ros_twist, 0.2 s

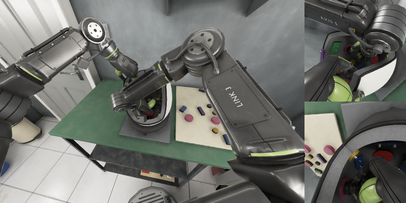R 471 -161 157, 39 -92 4, 5 -2 -100, 0, tips 14 45 117, 16 55 124, 7 44 71, -10 41 62, -22 40 56. L 531 -14 249, 41 -1 -91, 48 85 21, 26, tips 15 -24 124, 24 -66 126, 6 -64 126, -10 -43 56, -22 -41 51. Base. Camera 107 -18 510, 71 -18 -68, -24 -97 0

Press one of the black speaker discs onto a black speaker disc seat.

right_twist: {linear: {x: -0.002, y: -0.009, z: -0.002}, angular: {x: 0.00, y: 0.00, z: 0.00}}
right_gripper: {position: 0.000}
right_thumb: {thumb_x: 0.014, thumb_y: 0.079, thumb_z: -0.061}
right_index: {index_x: 0.018, index_y: -0.077, index_z: -0.073}
right_middle: {middle_x: 0.002, middle_y: 0.001, middle_z: -0.006}
right_ring: {ring_x: 0.000, ring_y: -0.002, ring_z: -0.008}
right_little: {little_x: 0.004, little_y: 0.006, little_z: -0.005}
left_twist: {linear: {x: 0.002, y: -0.005, z: -0.001}, angular: {x: 0.00, y: 0.00, z: 0.00}}
left_gripper: {position: 0.011}
left_thumb: {thumb_x: 0.000, thumb_y: 0.000, thumb_z: 0.000}
left_index: {index_x: 0.007, index_y: -0.019, index_z: 0.020}
left_middle: {middle_x: 0.001, middle_y: 0.004, middle_z: -0.007}
left_ring: {ring_x: 0.000, ring_y: 0.000, ring_z: 0.000}
left_little: {little_x: 0.000, little_y: 0.000, little_z: 0.000}
cmd_vel: {linear: {x: 0.000, y: 0.000}, angular: {z: 0.00}}
